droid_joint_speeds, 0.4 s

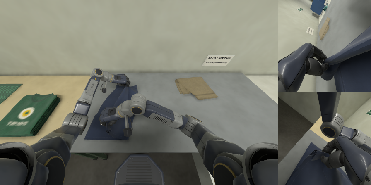R joints 8 43 -70 106 56 -65 -12, 301 167 1000, -1 24 -97, -1 97 24, 0, tips 15 43 122, 21 58 125, 4 57 124, -12 53 122, -27 54 109. L joints 23 51 -35 55 -103 73 87, 638 109 953, 38 -23 -90, 0 97 -25, 0, tips 16 -44 122, 21 -59 125, 4 -59 125, -13 -55 122, -27 -57 109. Torso joints 636. Base. Head 0 50. Camera 112 1 1493, 64 0 -77, 0 -100 0

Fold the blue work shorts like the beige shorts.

[-0.37, 0.16, 0.05, -0.28, -0.09, 0.01, 0.16, 1.00, 0.000, 0.000, 0.000, 0.000, 0.000, 0.000, 0.000, 0.000, 0.000, 0.000, 0.000, 0.000, 0.000, 0.000, 0.000, 0.05, 0.00, 0.05, -0.15, 0.11, 0.07, -0.25, 1.00, 0.000, 0.000, 0.000, 0.000, 0.000, 0.000, 0.000, 0.000, 0.000, 0.000, 0.000, 0.000, 0.000, 0.000, 0.000, 0.000, 0.000, 0.000, 0.000, 0.00, 0.00]
